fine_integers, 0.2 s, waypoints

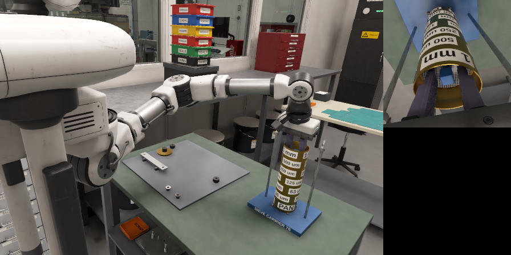R 787 -269 1080, 26 -2 -97, 8 100 1, 28. Base. Camera 8 -515 1440, 69 62 -37, 68 -73 4
78746,-26858,108042,1131,28747,-73,2830,0,0,0

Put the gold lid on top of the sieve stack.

78748,-26864,108507,1125,28752,-54,2830,-2,-4,0
